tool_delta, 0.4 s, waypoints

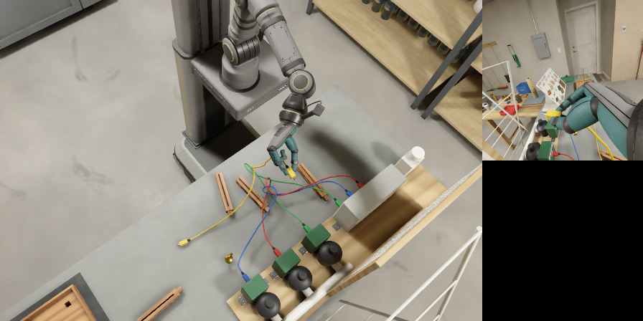R 156 952 436, 33 55 -77, -92 0 -40, 4, tips 13 26 104, 13 47 106, 6 38 53. Base. Camera 1350, 4 90 43, 100 -4 0

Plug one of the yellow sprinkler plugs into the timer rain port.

R500500500500500500496t502514496i502485494m500500500
